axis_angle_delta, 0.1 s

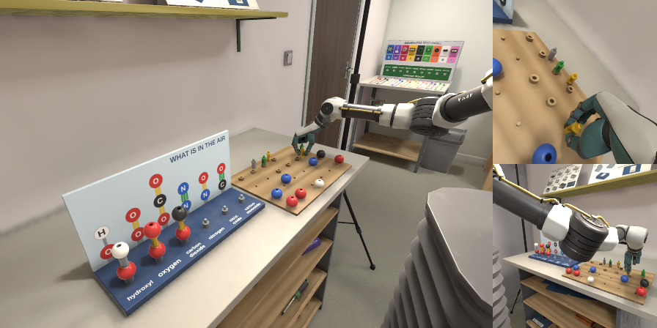R 442 -625 55, 0 0 -100, 100 -4 0, 11, tips 15 35 124, 24 61 125, 6 61 125, -10 40 61, -21 40 56. Base. Camera 338 391 520, 29 -84 -46, -95 -32 -2

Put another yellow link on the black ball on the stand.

position: 0.9 2.5 1.4; rotation: 0.18 0.09 0.98 0.3; gripper: 0.0; thumb: 0.1 1.7 -0.6; index: -0.2 -1.1 -0.4; middle: 0.0 -0.9 -0.4; ring: 0.0 0.0 -0.2; little: 0.0 0.0 -0.2
base: 0.0 0.0 0.0
